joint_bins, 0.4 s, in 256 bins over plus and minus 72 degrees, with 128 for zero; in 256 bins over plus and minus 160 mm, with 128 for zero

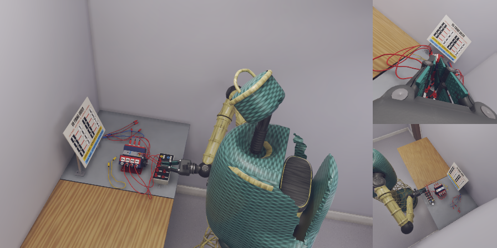R joints 61 69 53 135 -65 76 97, 502 -248 150, 97 21 -7, 22 -89 39, 9. Torso joints 811. Base. Camera 56 934 1534, 21 -73 -65, -94 -34 8

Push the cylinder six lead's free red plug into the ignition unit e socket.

118 123 129 117 116 135 170 1 129 128 128 128
